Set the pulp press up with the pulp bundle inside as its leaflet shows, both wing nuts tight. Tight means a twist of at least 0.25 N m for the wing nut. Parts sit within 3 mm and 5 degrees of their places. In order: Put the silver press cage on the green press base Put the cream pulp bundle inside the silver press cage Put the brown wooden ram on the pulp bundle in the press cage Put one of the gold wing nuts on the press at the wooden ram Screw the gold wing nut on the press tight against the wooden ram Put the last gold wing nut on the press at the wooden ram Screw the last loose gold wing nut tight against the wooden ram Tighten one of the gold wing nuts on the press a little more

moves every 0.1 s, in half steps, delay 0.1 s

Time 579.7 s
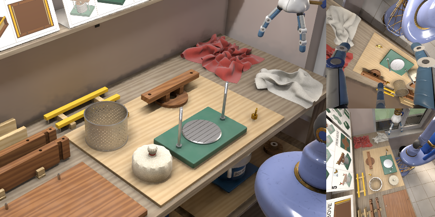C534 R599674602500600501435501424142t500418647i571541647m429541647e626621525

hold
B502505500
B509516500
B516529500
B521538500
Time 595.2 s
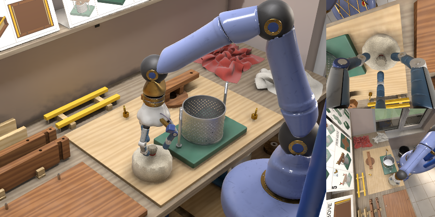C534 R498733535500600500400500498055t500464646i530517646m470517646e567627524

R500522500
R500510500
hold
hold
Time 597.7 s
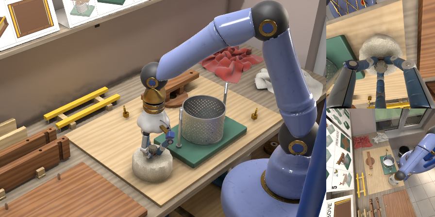C534 R498737535500600500400500498018t500484646i515509646m485508646e564628525

R500450500500502500500
R504422502500508500500
R505400503500512500500
R508388506500514500500
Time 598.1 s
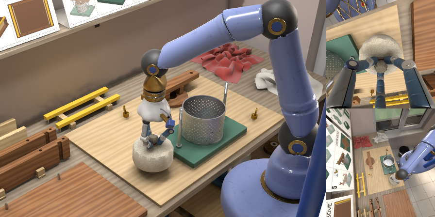C534 R498725535500600500400500502018t500484646i515509646m485508646e569626523

R511390510501514498500
R514394516501516498500
R522396522498518499500
R533404532498518499500i485490491
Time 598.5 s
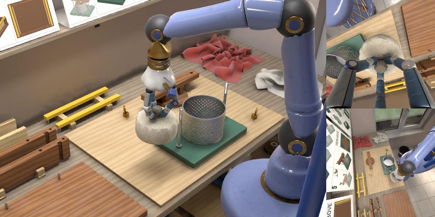C534 R501702538500600500401500514018t500484646i515509646m485508646e578623520

R543416544501520498500
R556440557501520498500
R566466569500520500500
R571492573500520500500
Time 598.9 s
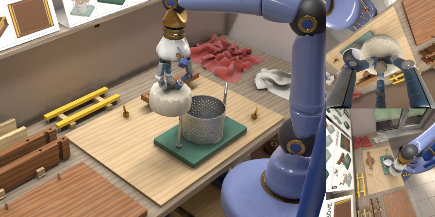C534 R511687548499600500404500528018t500484646i515508646m485508646e586622519

R571510573501518498500
R571520573501516498500
R571524573500516500500
R565534566500516500500
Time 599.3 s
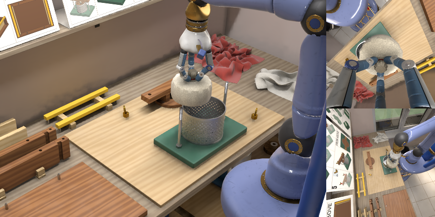C534 R527690565499600500409500541018t500484646i515508646m485508646e593621518

R555544556501512498500
R532544534501508498500
R513538513
R504520502
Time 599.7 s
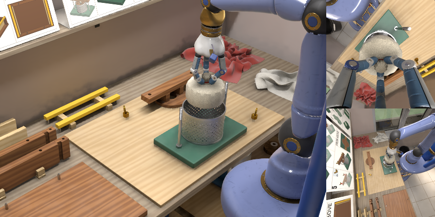C534 R537700575500600499412500548018t500484646i515508646m485508646e594621519

R500504500
hold
hold
R500512500
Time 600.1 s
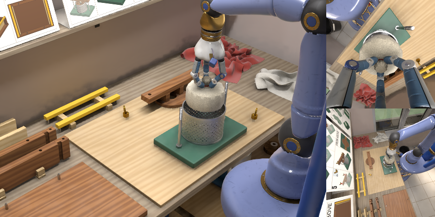C534 R537702575500600500412500548018t500484646i515508646m485508646e593621519

R499530502503500499500
R499550502
R500564500
R500570500
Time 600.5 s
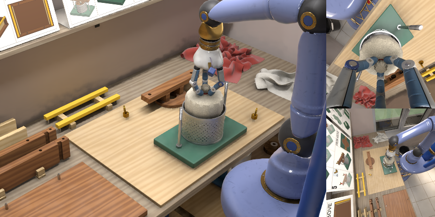C534 R537711575500600501412500548018t500484646i515508646m485508646e592622520

R500568500
R503554499
R503534499
R501514498
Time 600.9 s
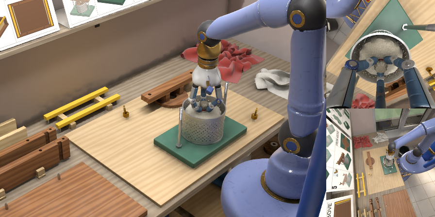C534 R537725575501600501412500548018t500484646i515508646m485508646e586622524

hold
R500496500
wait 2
R501498498
R501502498
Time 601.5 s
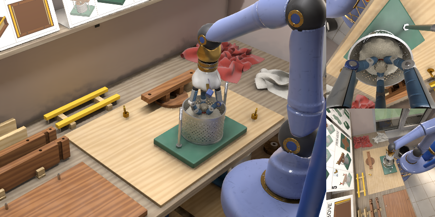C534 R537727575500600501412500548018t500484646i515508646m485508646e586622525

R500504500t500513494i485492492m514491492
R500504500
R500504500
R501502498
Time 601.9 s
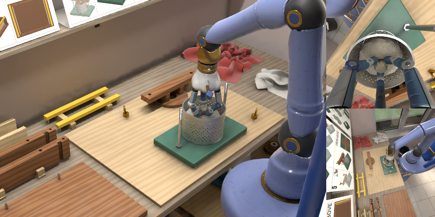C534 R537728575500600501412500548018t500484646i515508646m485508646e585622525

hold
hold
R500500500t500506497i492495496m508495496
R500496500t500501500i500499500m501500500
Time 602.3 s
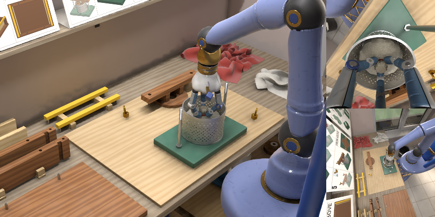C534 R537729575500600501412500548018t500484646i515509646m485508646e585623525

R500480500t500499500i501500500m499501500
R500466500t500499500i501501500m499501500
R500458500t500499499i501501499m499500499
R500462500497500501500t500499499i501501499m499500499
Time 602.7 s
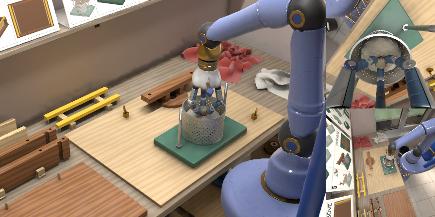C534 R537724575500600501412500548026t500480647i519511647m481510647e586622524

R500478500t500491500i506504500m494503500
R500494500t500487500i511506500m489506500
Rt500489500i509505500m491506500
Rt500494500i505503500
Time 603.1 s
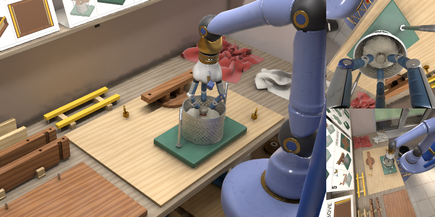C534 R537720575500600500412500548042t500471646i525514646m475514646e588622523

hold
hold
hold
R500502500
hold
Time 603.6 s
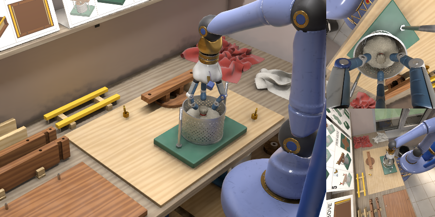C534 R537720575500600500412500548049t500467646i528516646m472516646e588622523

hold
hold
R500480504500502500500t500494500i506503500m495503500
R496462513t500488500i511506500m490506500
R482466540500506500500t500484500i514508500m486508500
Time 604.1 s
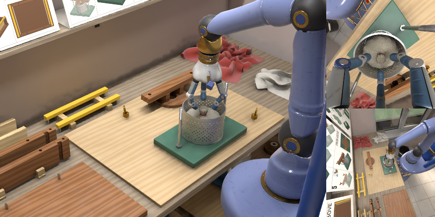C534 R536719575500600500413500549052t500466646i529517646m471517646e588622523

R470480570501508498500
R462496586501510498500
R462508590500510500500
R461516592502510501500
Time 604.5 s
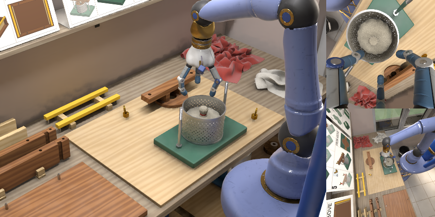C534 R531714589501600500415501553082t500450646i542524646m458524646e580624530

R461518592502512501500
R459516591502512501500
R459516591504512502500
R459518591504512502500
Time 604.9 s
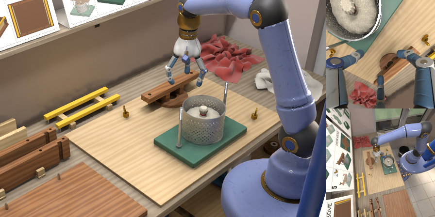C534 R522717609501600499420501560083t500450646i543525646m457525646e566632545

R459518591502510501500
R462528586502508501500
R468538573502508501500
R479542546504506502500
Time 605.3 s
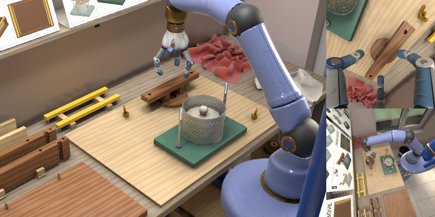C534 R514722628501600499425501567083t500450646i543525646m457525646e556646561

R490540520
R497522505502502501500
hold
hold
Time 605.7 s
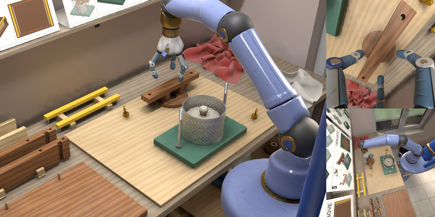C534 R511730635501600500428501569083t500450646i543525646m457525646e552653566

hold
R500516500
R502534501e492506498
R502542501500502500500
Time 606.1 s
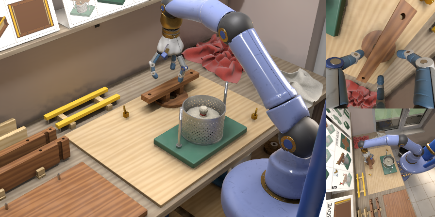C534 R511731635500600500428500569083t500450646i543525646m457525646e552654566

R501540498
R501530498
R500520500
hold
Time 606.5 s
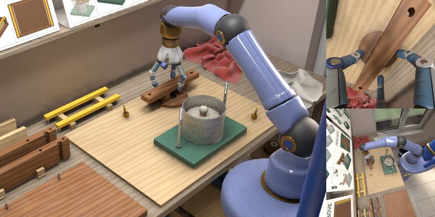C534 R511739635501600500428500570083t500450646i543525646m457525646e551655567

hold
R500500500
hold
Rt500503500i497499500m502499500
Rt500509500i493496500m507496500
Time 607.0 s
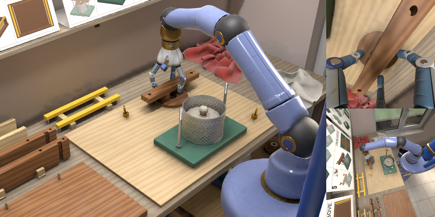C534 R511741635500600500428500570083t500450646i543525646m457525646e550656567

Rt500512500i489494500m510494500
Rt500512500i490494500m510494500
Rt500512500i490494500m510494500
Rt500501500i499499500m501499500
